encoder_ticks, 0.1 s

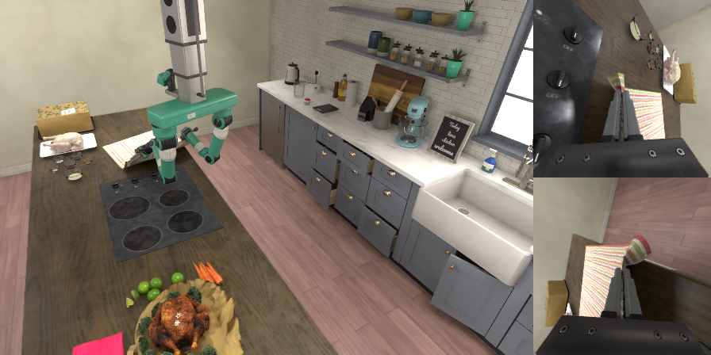R joints -17 13 121 145 90 103, 452 -207 1052, 71 -39 -59, -64 0 -77, 3. L joints -15 13 121 146 90 102, 452 217 1052, 70 39 -59, 64 0 76, 3. Torso joints 350. Base. Camera -1555 1057 2190, 57 -62 -54, -73 -69 1
1853,2198,3420,3693,3075,3221,3,1876,2194,3428,3711,3070,3206,3,350,0,0,2048

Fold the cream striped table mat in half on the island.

1854,2200,3417,3693,3073,3221,0,1876,2196,3425,3710,3069,3208,0,350,23,-2,2048
